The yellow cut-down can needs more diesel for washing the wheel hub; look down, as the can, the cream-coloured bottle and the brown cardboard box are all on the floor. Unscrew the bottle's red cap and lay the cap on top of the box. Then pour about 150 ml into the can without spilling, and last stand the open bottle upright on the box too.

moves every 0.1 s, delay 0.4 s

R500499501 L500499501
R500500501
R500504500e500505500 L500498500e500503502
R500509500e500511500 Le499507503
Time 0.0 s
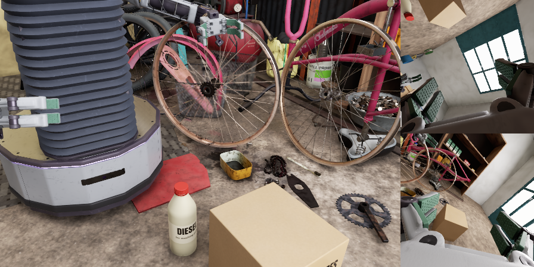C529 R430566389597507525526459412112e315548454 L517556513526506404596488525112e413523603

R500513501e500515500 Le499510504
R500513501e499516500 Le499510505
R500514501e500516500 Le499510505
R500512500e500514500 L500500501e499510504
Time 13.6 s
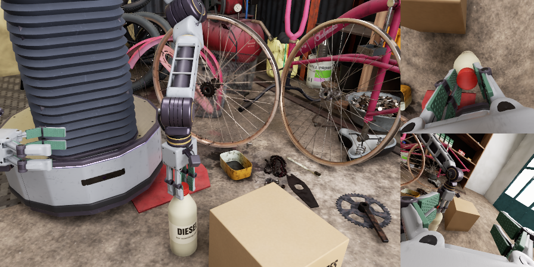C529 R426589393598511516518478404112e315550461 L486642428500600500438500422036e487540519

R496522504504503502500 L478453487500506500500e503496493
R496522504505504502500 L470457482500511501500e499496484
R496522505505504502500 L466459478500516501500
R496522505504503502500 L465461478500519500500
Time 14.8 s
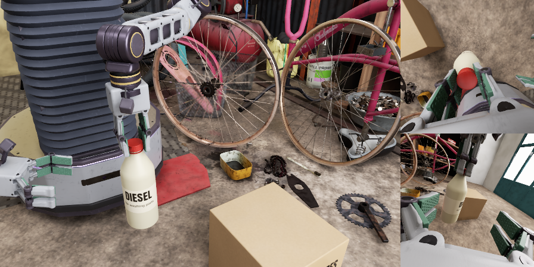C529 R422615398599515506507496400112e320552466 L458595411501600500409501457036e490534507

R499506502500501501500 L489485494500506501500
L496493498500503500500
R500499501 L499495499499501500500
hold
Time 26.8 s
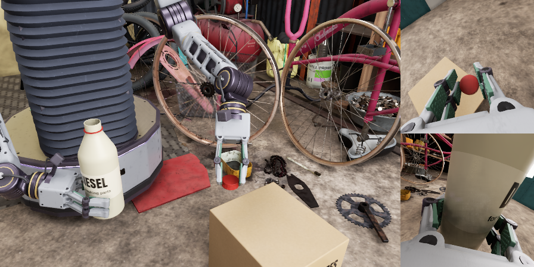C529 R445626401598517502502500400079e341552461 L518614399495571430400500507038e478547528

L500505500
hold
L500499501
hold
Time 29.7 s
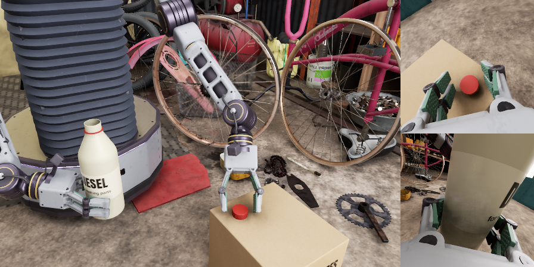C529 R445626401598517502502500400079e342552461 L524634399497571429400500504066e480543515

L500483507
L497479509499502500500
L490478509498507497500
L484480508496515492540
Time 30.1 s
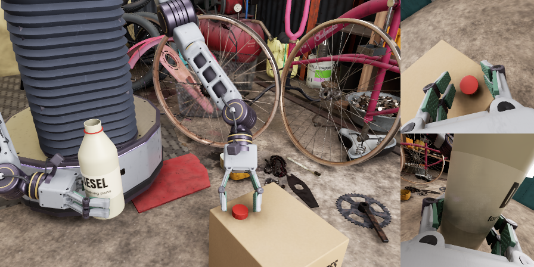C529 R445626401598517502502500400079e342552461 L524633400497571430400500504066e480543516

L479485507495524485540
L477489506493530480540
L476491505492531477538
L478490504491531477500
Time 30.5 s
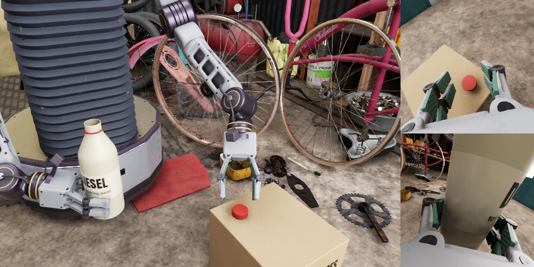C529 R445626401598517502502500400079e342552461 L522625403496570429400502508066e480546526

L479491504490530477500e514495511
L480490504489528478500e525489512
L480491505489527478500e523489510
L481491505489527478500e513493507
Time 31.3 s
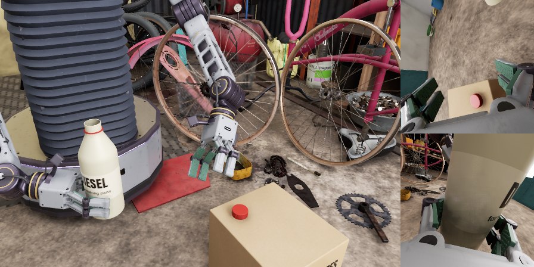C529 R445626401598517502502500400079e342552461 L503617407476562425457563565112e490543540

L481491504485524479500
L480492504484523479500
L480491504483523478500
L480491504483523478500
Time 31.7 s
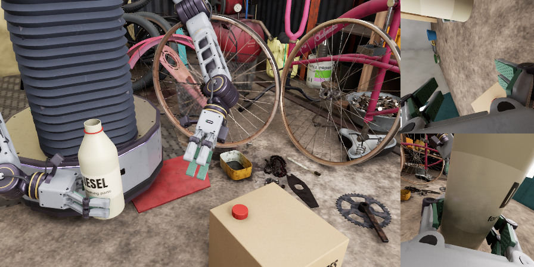C529 R445626401598517502502500400079e342551461 L495614409467557425506581558112e492542543

L480492505482522478500
L480492505481521479500
L481491504481521479500e490506502
L481491504480521479500
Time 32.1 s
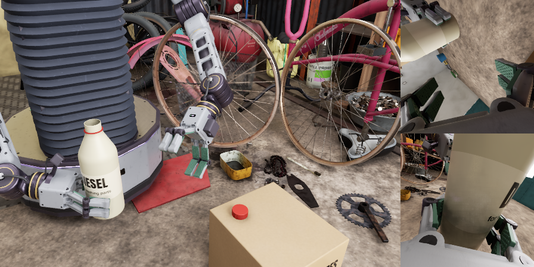C529 R445626401598517502502500400079e342551461 L486611411458551425550582528112e490543546

L480492504479520479500
L481491504479519479500
L478491505478519480500
L476490506477519481500
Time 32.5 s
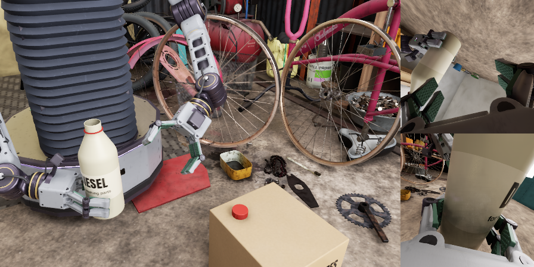C529 R445626401598517502502500400079e342552461 L477607413449545426579559482112e486546548

L476490506480516485500
L480491505486511492500
L484494504492507497500
L490495502496504500500
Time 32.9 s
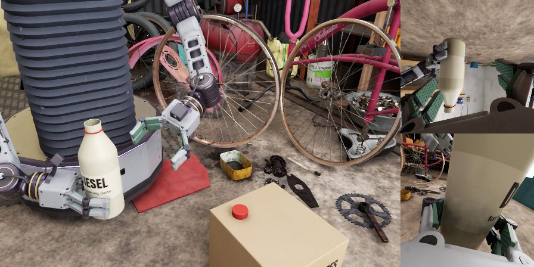C529 R445626401598517502502500400079e342552461 L469604414442539428582526449112e484547549

L494496501
hold
hold
L500499500
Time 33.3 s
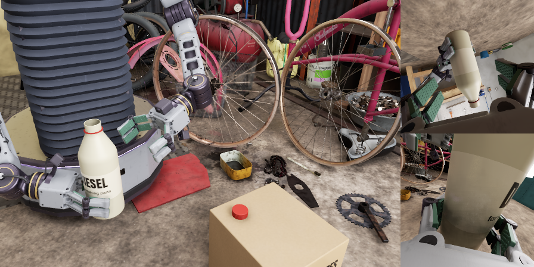C529 R445626401598517502502500400079e342552461 L460601416435532431573500432112e481548550

L494500493
L486502485
L477504476
L471505470
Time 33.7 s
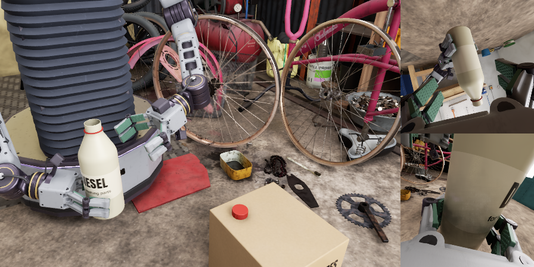C529 R445626401598517502502500400079e342552461 L458600416434531432572500431112e480548549

L472504471e482503470
L476503476e484502475
L484501484
L491500491
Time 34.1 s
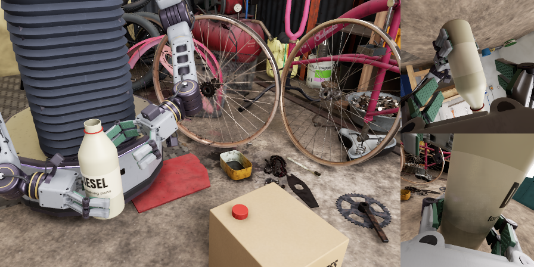C529 R445626401598517502502500400079e342552461 L451602408434531432572500430112e478549543

L496499496
hold
hold
L501499501500500500460
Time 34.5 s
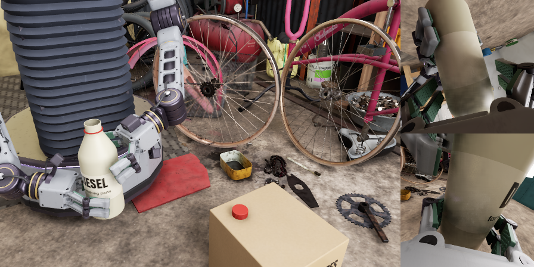C529 R445626401598517502502500400079e342552461 L442604399434531432572500431112e472550532

L500499501500500500460
L500499501499500500460
L500499501499500500468
hold
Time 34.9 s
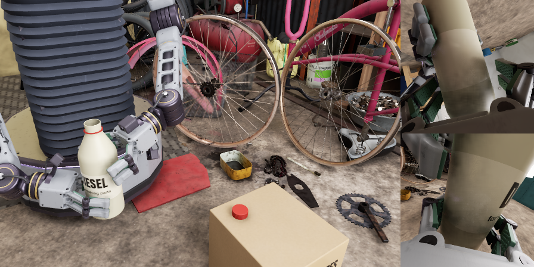C529 R445626401598517502502500400079e342552461 L441604398434531432572500431112e471550531

hold
hold
hold
R500498501
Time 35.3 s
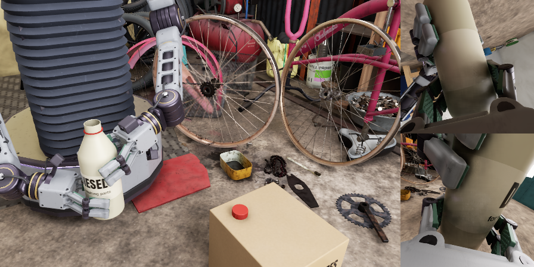C529 R445627400598517502502500400079e342552461 L441604398434531432572500430082e471550532

hold
hold
hold
R500498501500500500533
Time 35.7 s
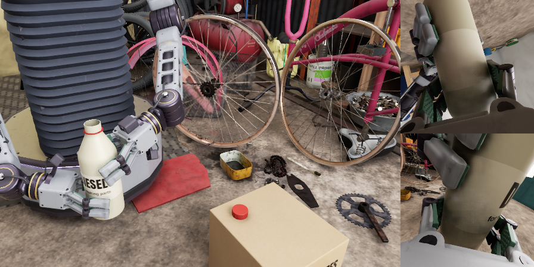C529 R445627400598517502502500400079e342551460 L441604398434531432572500430082e471550532

hold
hold
hold
R499499500
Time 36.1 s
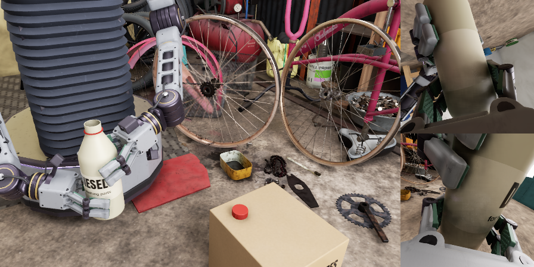C529 R446627400598517502502500400079e342551460 L441604398434531432572500430082e471550532

hold
hold
hold
R497498501
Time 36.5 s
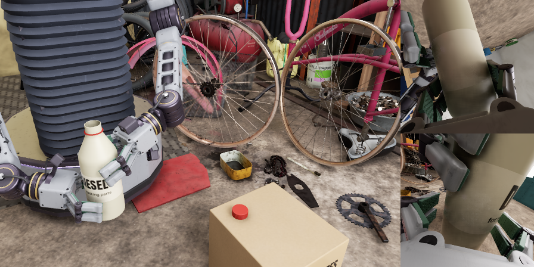C529 R446626401598517502502501400112e342552461 L441604398434531431572500431082e471550531

R490498501
R479498501
R465498501
R455496500
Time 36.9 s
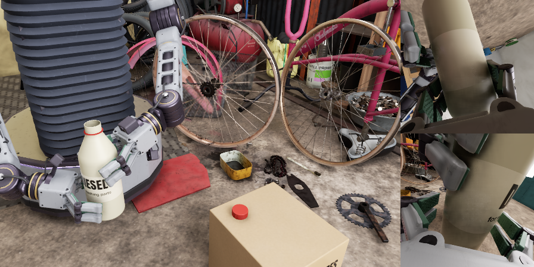C529 R445626400598517502502501400112e342551460 L441604398434531431572500431082e471550531

R451492500
R455484500 L502497500500499501500
R466475500 L508496499501497502500
R478471500 L517495499501494504500
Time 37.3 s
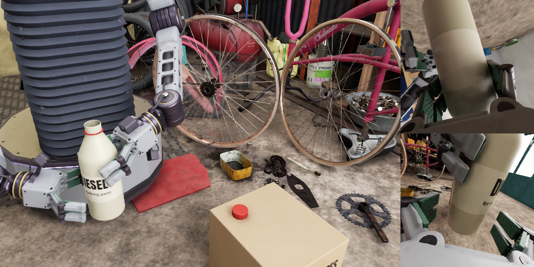C529 R434626400598518502502501400112e334552463 L441604398434531431572500431082e471550531

R487476500 L529493497501489506500
R493485501 L541492496501484508500
R498493501 L551490497501480510500
L557489499501478511500
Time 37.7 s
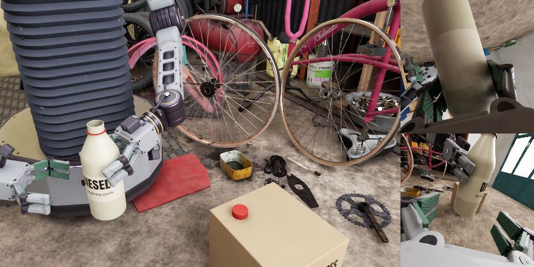C529 R417619400598518502501501400112e317552469 L444604398436530430574502433082e471550532

L561488500500477511500
L563488502500477510500
L564487505499477509500
L566486507498476508500e491503508
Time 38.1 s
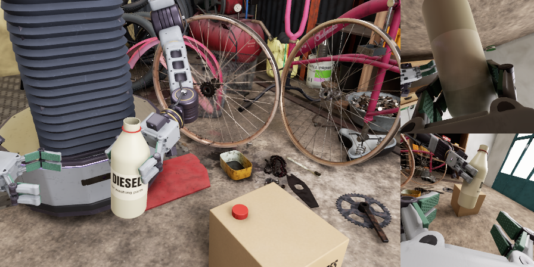C529 R414614400598518502501501400112e311550471 L463601396452524416588514454082e471551536

L567487509498475508500
L567487512497475508500
L568488516497475507500
L568490521498474506500
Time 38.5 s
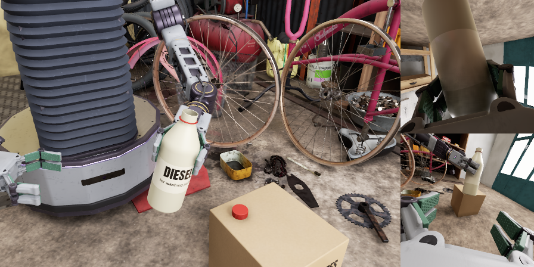C529 R414614400598517502502501400112e311551471 L490596397480519404595527485082e470552541

L567491525498473505500
L564494529499473505500
L561499535500473506500
L558502539500473507500
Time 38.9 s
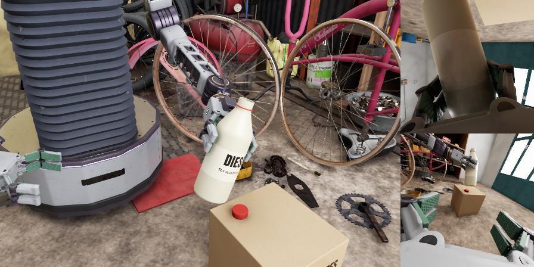C529 R414614400598517502502501400112e311551471 L520592403514515402591537519082e466553544

L554506544500473508500
L549510547501473509500
L543516550501474510500
L536520552501475511500
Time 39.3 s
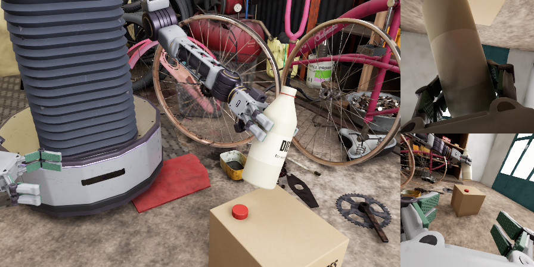C529 R414614400598517502502501400112e311551471 L547592417550518415573544552082e463553545

L529526554501475512500
L522530554500475513500
L515534552498476514500
L508536550497477515500
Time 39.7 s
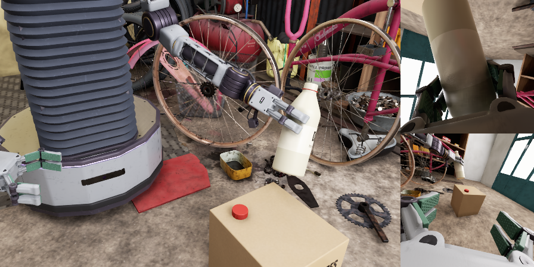C529 R414614400598517502502501400112e311551471 L568598437575528441541551576082e463553546

L503539548496477516500
L497541545494477516500
L493542541492477515500
L489543538491477515500
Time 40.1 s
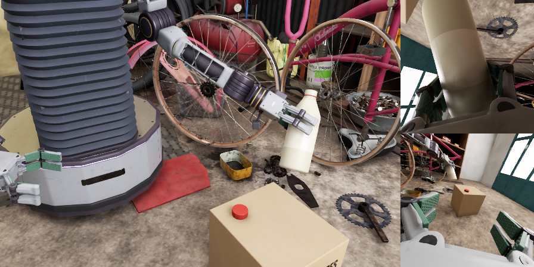C529 R414614400598517502502501400112e311551471 L577613460584544470501555583082e460554545

L486543535489476514500e497499482
L483542530487476513500e498498481
L480542527486475512500e501498483
L479540524485474511500e505498485
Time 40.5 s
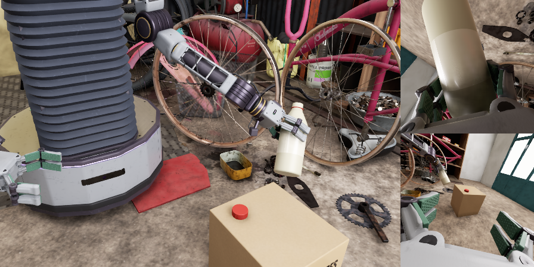C529 R414614400598517502502501400112e311551471 L575632480578562493461558571082e458554540

L477539522485473511500e507498486
L477537519485473510500e508497488
L477533516485474508500
L479527512487476506500
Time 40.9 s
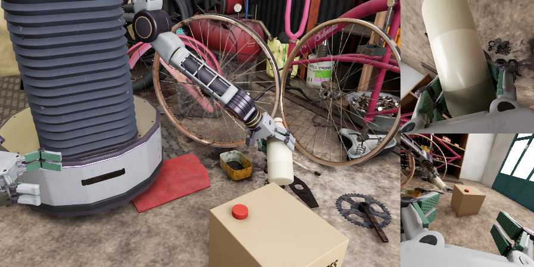C529 R414614400598517502502501400112e311550471 L568651493565575507429558539082e458553533

L482520509489480505500
L486514506492485504500
L490508504495491502500
L494503501497495501500
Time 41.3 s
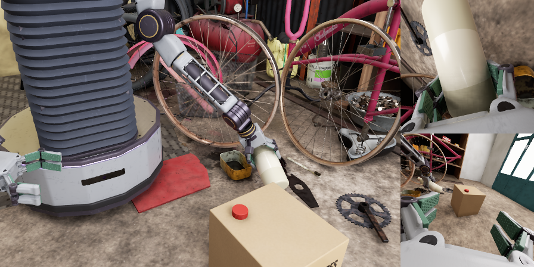C529 R414614400598517502502501400112e311551471 L558668501551585513414552494082e461552528

hold
hold
hold
L500498500498500499500
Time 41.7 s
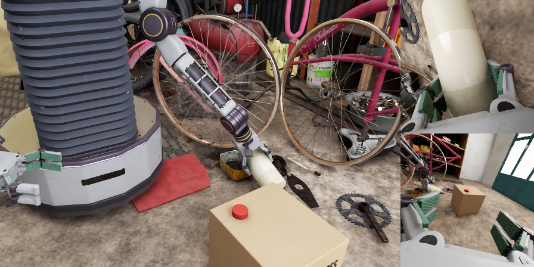C529 R414614400598517502502501400112e311551471 L553674503544589514415546473082e464551526

hold
hold
L500498499
hold
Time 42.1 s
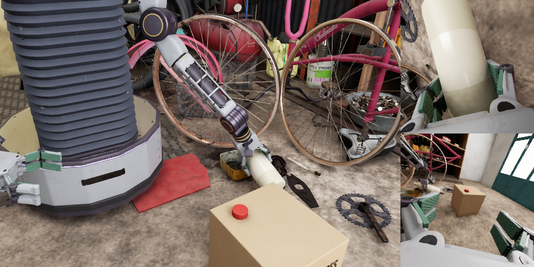C529 R414614400598517502502501400112e311551471 L552674503543589514415545471082e464551525

hold
hold
hold
hold
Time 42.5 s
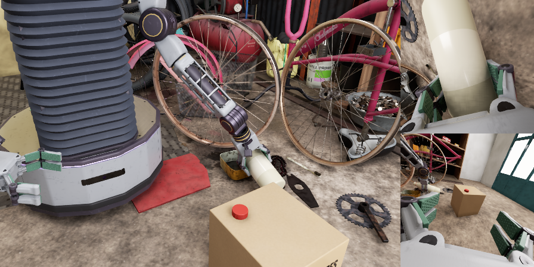C529 R414614400598517502502501400112e311551471 L552674503543589514416545471082e464551526

hold
hold
L500498500
hold
